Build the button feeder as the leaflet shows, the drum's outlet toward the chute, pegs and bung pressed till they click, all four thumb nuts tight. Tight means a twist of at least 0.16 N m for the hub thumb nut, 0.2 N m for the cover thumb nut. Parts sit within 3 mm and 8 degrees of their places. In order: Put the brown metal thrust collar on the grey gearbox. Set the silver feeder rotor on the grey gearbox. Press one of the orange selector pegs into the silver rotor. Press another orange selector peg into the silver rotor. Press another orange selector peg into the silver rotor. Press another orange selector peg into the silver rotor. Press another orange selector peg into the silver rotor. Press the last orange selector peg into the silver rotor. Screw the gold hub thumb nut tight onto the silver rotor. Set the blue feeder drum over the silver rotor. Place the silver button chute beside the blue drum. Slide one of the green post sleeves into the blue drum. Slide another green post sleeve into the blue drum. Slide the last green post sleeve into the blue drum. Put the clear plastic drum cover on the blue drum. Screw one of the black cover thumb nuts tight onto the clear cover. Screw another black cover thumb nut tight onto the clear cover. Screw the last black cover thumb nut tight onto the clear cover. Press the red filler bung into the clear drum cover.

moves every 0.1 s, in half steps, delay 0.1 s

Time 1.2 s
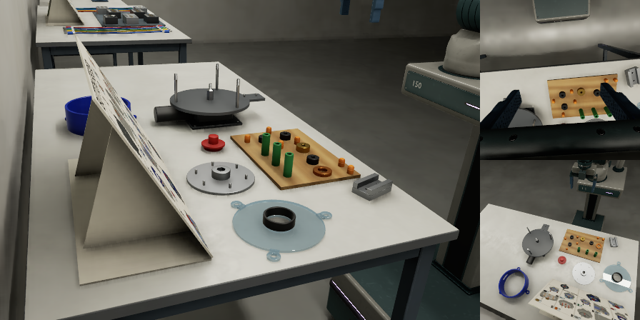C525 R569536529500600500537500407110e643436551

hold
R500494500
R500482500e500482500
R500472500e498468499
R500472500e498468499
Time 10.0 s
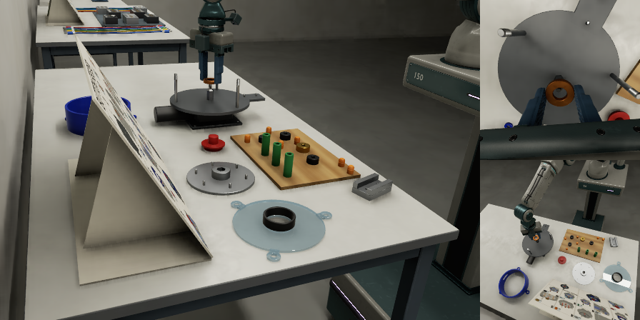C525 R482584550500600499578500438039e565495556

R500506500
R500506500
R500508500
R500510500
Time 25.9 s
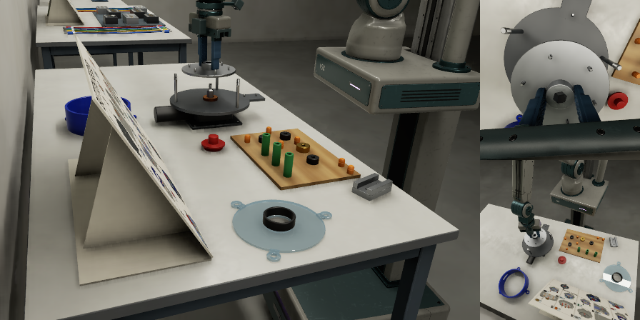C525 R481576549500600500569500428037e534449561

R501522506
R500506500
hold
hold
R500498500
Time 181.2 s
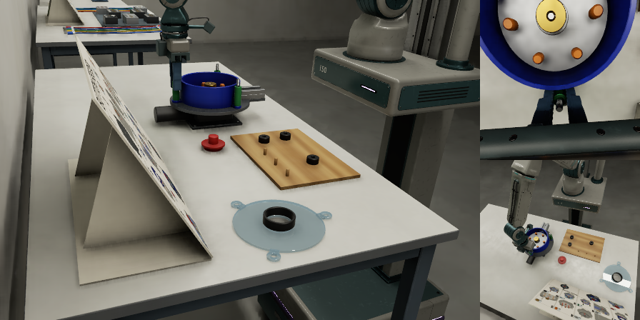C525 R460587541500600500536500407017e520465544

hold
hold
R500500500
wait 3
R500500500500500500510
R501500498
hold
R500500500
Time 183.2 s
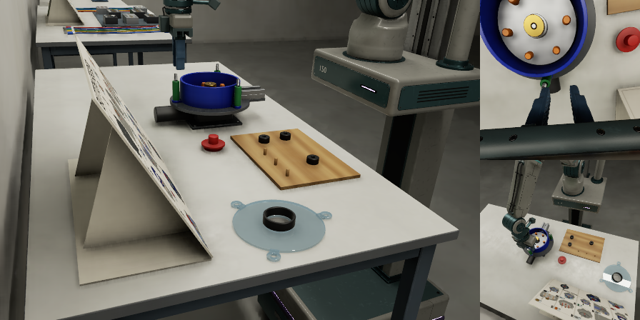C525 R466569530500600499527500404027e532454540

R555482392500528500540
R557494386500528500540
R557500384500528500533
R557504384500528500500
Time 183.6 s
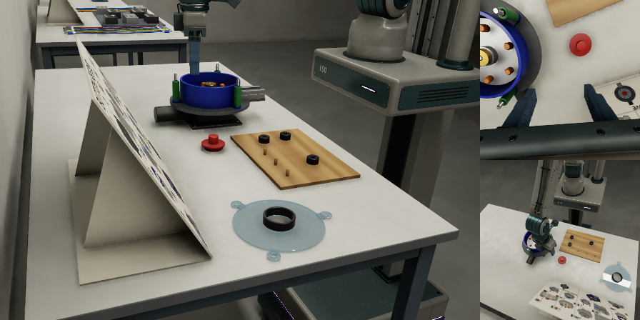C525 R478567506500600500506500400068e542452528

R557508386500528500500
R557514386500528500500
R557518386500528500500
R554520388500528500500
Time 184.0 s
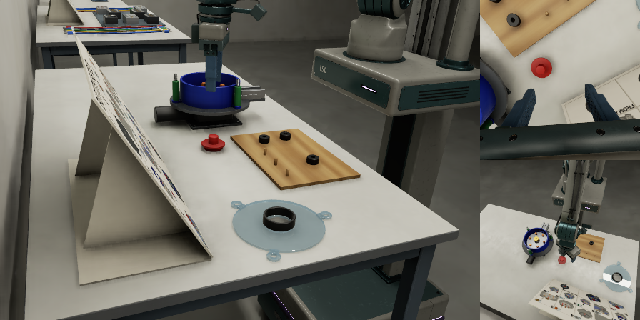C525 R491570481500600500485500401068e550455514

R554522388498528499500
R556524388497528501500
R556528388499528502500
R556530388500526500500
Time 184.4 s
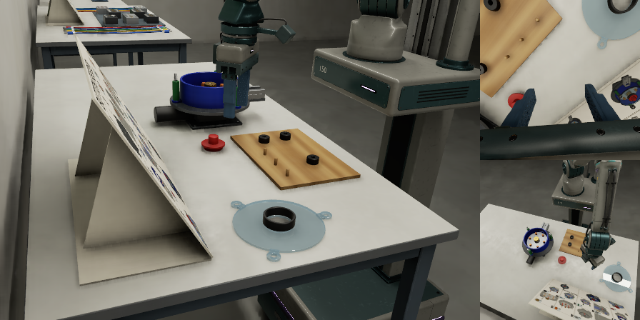C525 R504575456499600500464500407068e557462500

R553534389500526500500
R553540391498528499500
R551546395497526501500
R546554406499524502500
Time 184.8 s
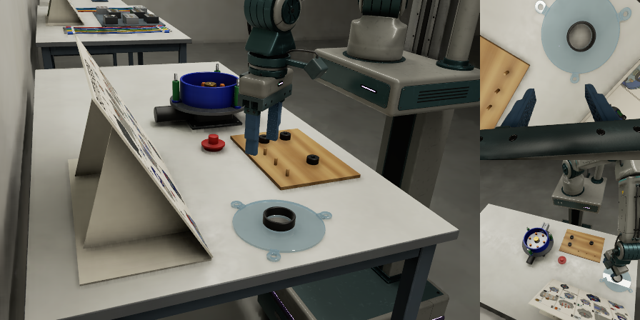C525 R516584433500600500446500416068e564475487

R538562420499520502500
R526560450498512499500
R512548477498506499500
R503526492
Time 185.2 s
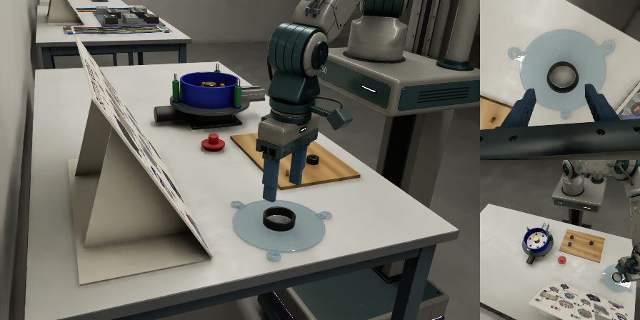C525 R522596421500600501437500422068e566489479

hold
hold
hold
hold
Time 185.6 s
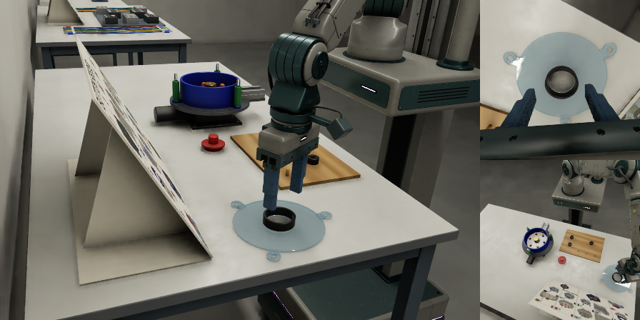C525 R522597420500600500437500422068e566490479

R496514501
R494528500
R496534501
R497534501
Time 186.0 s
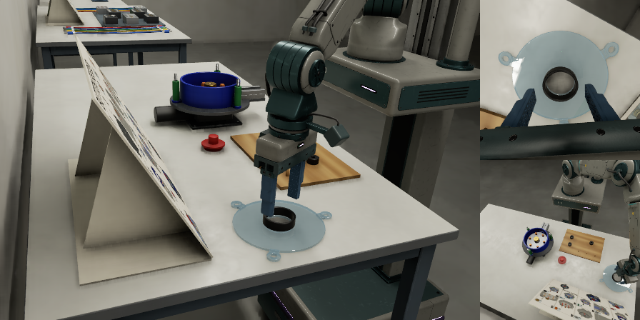C525 R521602420500600500437500422068e565493478

R498532499
R500528500
R500516500
hold
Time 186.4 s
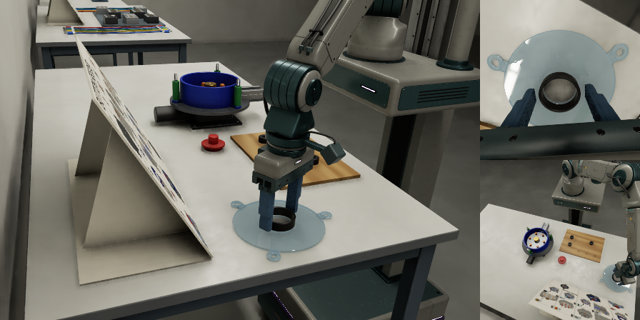C525 R521608420500600500437500422068e564497476

hold
R500500500498500499460
R500500500498500499460
R499500502500500500460
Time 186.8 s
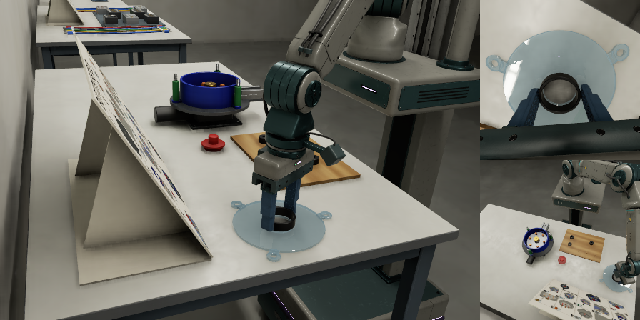C525 R521608420500600499437500422055e564497477

R500500500500500500490
R500500500500500500490
R500500500500500500490
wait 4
R500476506
R496450518500504500500e514460509
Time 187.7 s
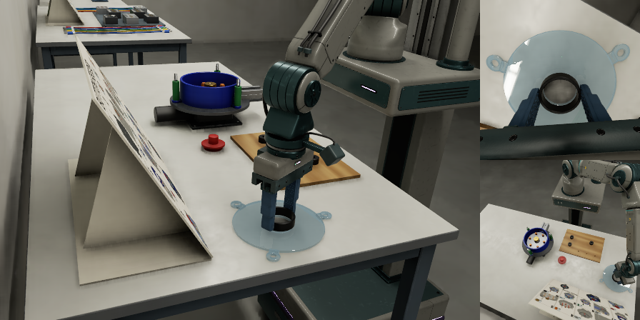C525 R521606421500600500437500422055e564495477

R486430546500510500500e513432524
R477424577500518500500
R469426601500524500500
R467436613500526500500
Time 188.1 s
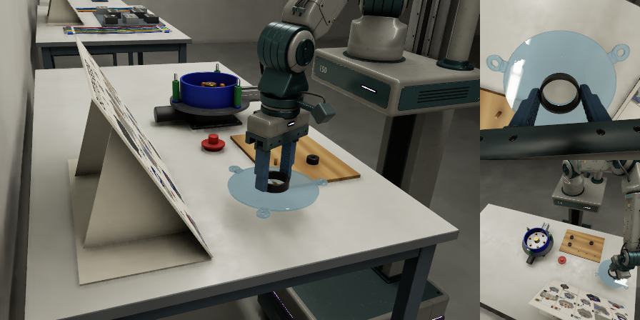C525 R516591435500600499428499430055e565478485

R467444618502526501500
R464450621503528499500
R464454623501528498500
R463456623500528500500
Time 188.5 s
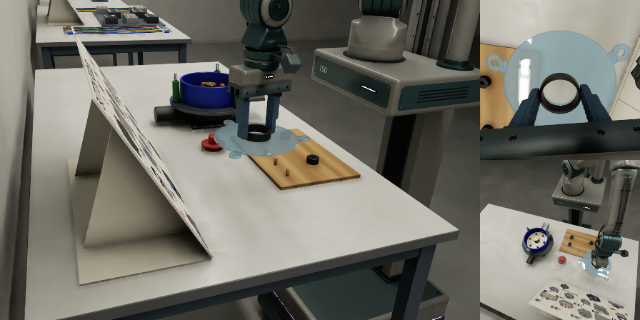C525 R508580461500600499416499446055e563462497

R465458623502528501500
R465460625503530499500
R465462625500530500500
R463462623500528500500
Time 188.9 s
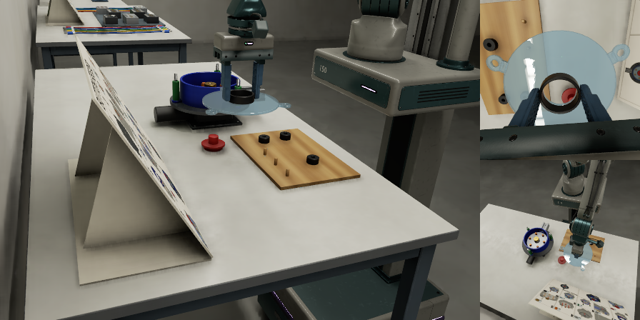C525 R500571488499600499406499466055e561452510

R465462623500528500500
R465464623502528501500
R463466625502528501500
R463470625501528498500
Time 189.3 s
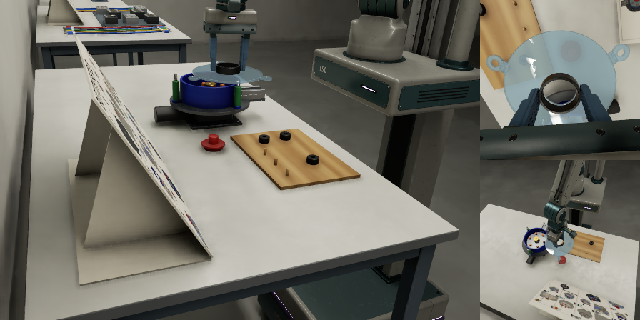C525 R492564515499600499401499487055e558446522

R465482625501530498500
R463496623500528500500
R469518608500524500500
R475538589502520501500
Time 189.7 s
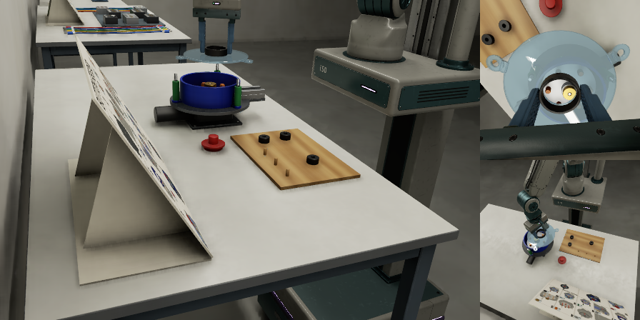C525 R484563541500600499400500508055e549446530

R484548558502514501500
R491546531500508500500
R498528512
hold
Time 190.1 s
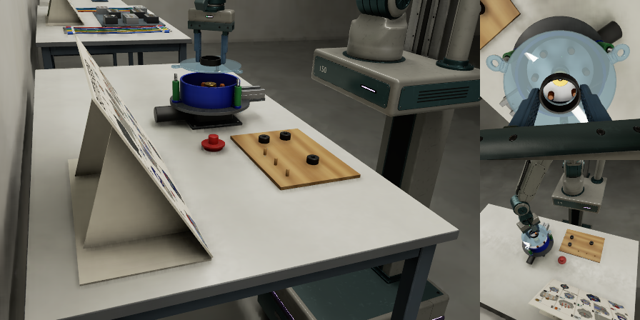C525 R482572550500600499401500515055e541451531

hold
hold
hold
R498504499
R500508500
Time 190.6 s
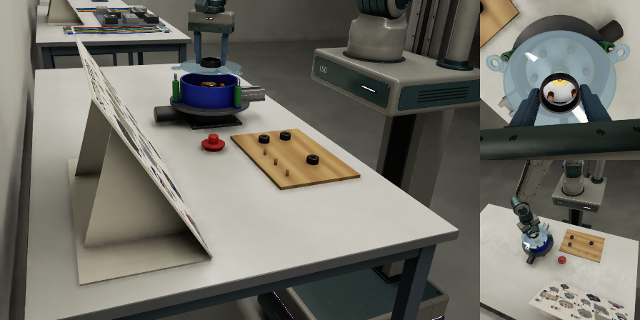C525 R482572550500600499401500515055e540451531

R500510500499500502500
R499508502e496506492
R499506502e496506492
R500506500
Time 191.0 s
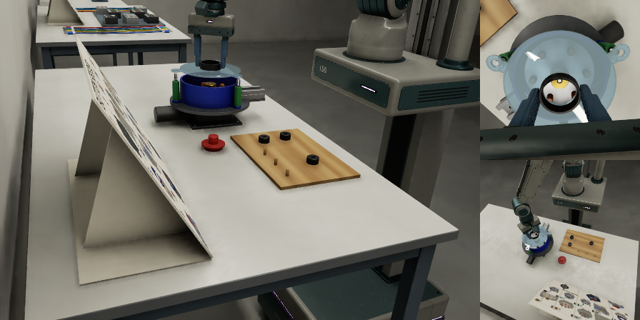C525 R482574550499600499401499515055e539452530

R500506500
R500506500
R500508500
R500510500
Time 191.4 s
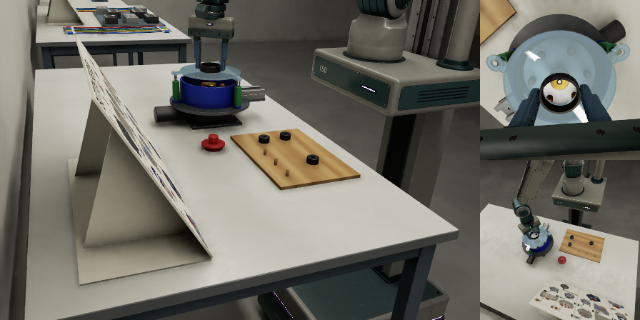C525 R482576550499600499401499515055e538453530

R500512500
R500512500
R500510500
R500508500
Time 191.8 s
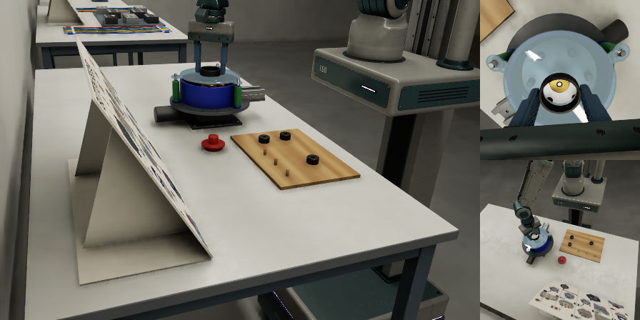C525 R482579550499600499401499515055e537454530

R500506500
R500506500
hold
hold
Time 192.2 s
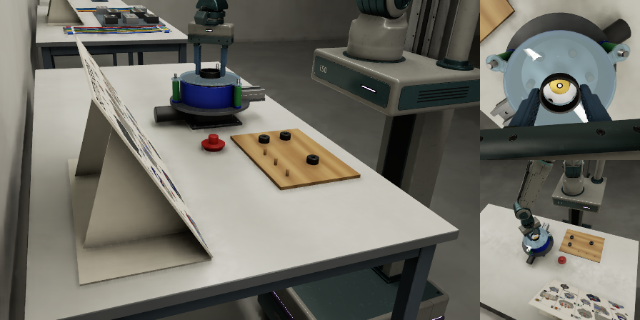C525 R482579550500600499401500515055e536455530

R500502500501500503513
hold
R500500500
hold
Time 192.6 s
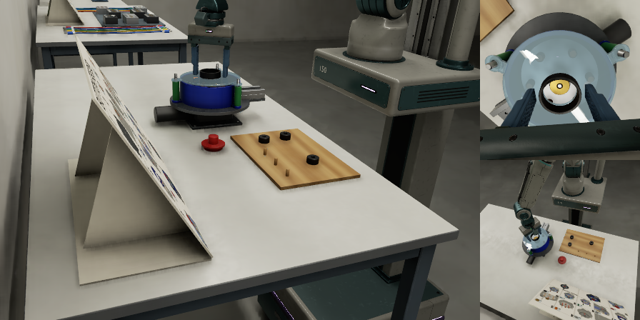C525 R482580550499600499401500515068e536455530

hold
hold
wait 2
R501478498
R504456495
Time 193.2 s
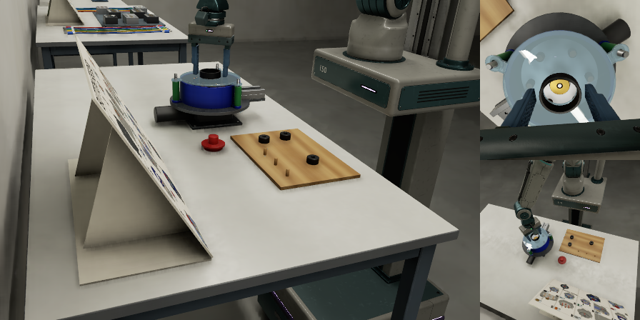C525 R482579550499600499401499515068e538454530

R515446482500498500500
R529450466500496500500
R547466444501494498500
R560486430501492498468
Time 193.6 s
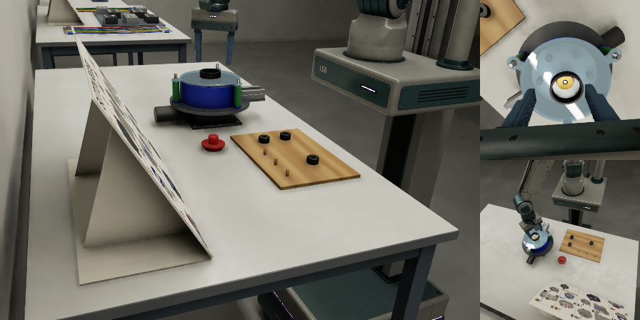C525 R486568544499600499401499513068e549447529

R567510424500490500500
R567530424500490500500
R564544427501490498500
R561554428501492498500
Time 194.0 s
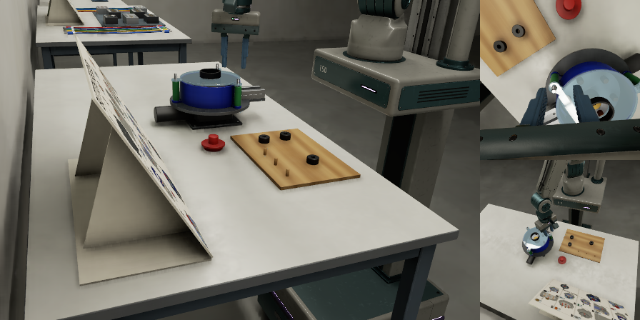C525 R501572528499600499400499505036e557445523

R557562433500492500500
R553570438500492500500
R546576446500494500500
R539578456500494500500
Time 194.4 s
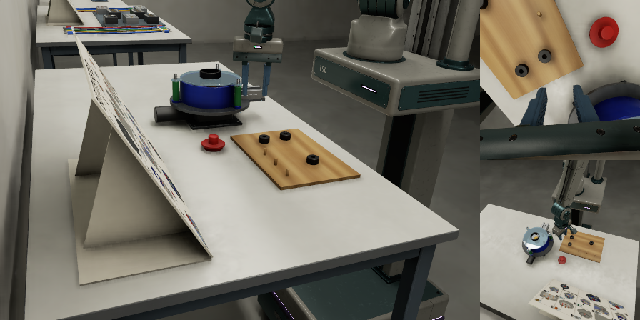C525 R513586514500600500400500499036e555452514

R524566473
R511548487
R506526496
hold
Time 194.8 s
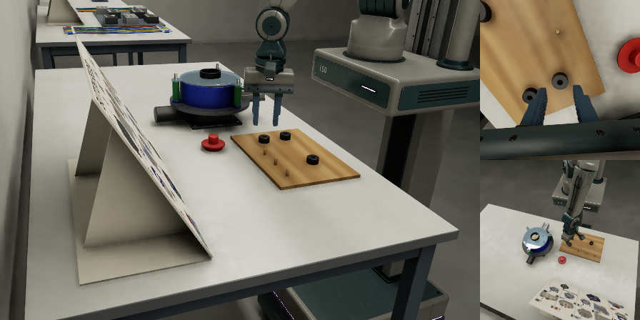C525 R518599508500600501400500497036e549458510

hold
hold
R498502499500494500500
R498504499500490500500
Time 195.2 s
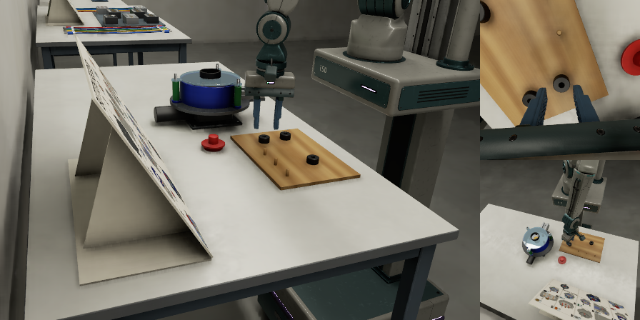C525 R518599508500600500400500497036e548458510

R498504499500488500500
R498504499500488500500
R498506499501486498500
R498508499499486497500
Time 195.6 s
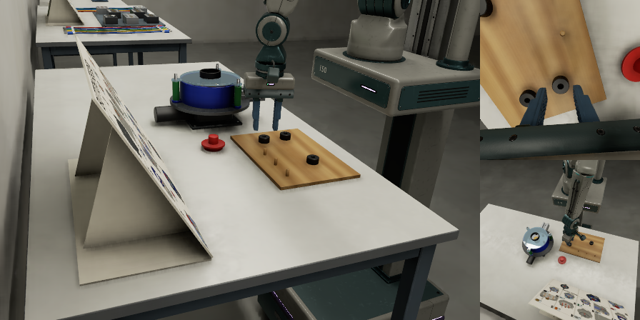C525 R518600508500600500401500488036e547459511

R498512499498490499500
R497520501500492500500
R500526500
R500528500
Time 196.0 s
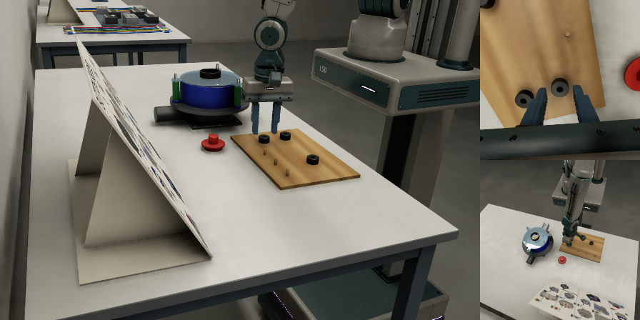C525 R518604508501600500402501480036e542462511

R500518500
hold
hold
R503498499500500500464
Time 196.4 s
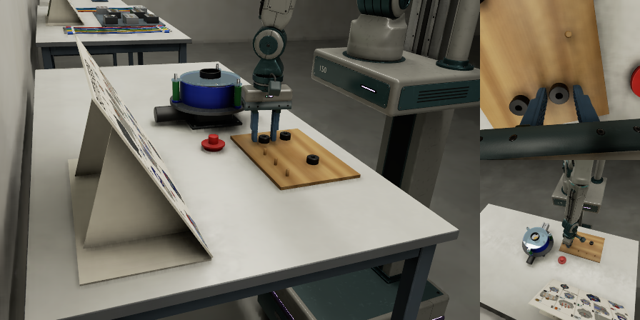C525 R517607508501600500402501480036e540464511

hold
R500500500
hold
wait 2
R499478502499494502500
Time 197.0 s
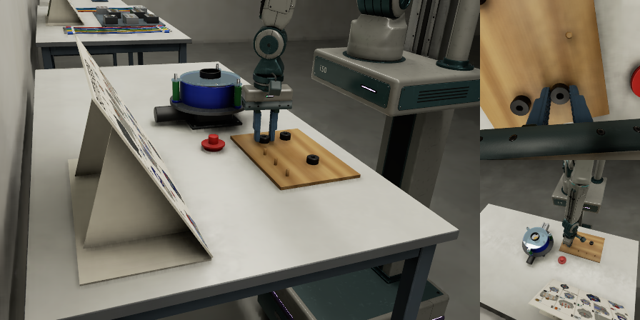C525 R518607508501600500402501480025e540464511

R499452504499484502500
R497434509500458500500
R491430514501432498500
R489436519501418498500
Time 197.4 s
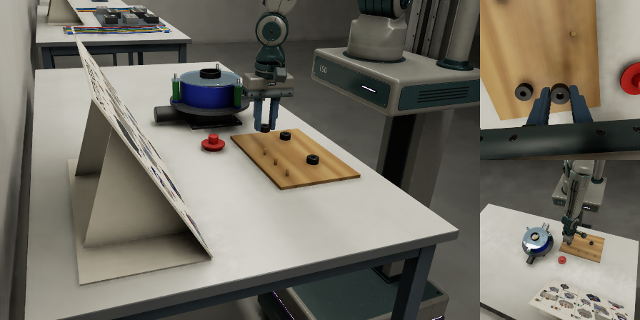C525 R517596509500600500409500458025e549454516

R490444522501412498500
R489452519500412500500
R487456519500412500500
R489460519501410498500
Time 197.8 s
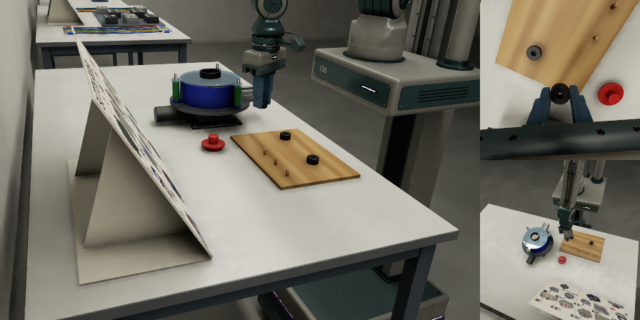C525 R514584514500600500454500411025e552446527

R489462519500410500500
R489464519500410500500
R489466519500412500500
R489468519500412500500
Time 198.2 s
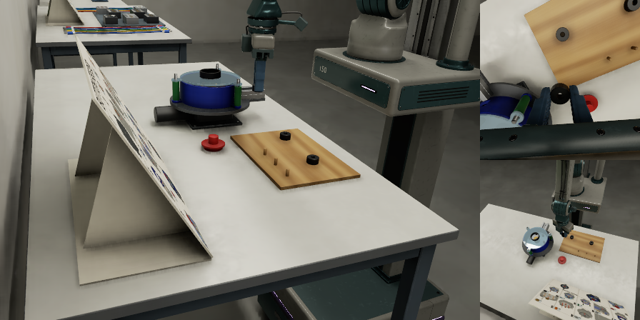C525 R512576518500600500521500402025e553441538

R489470519501410498500
R489472519501410498500
R489472519500410500500
R491474520500412500500
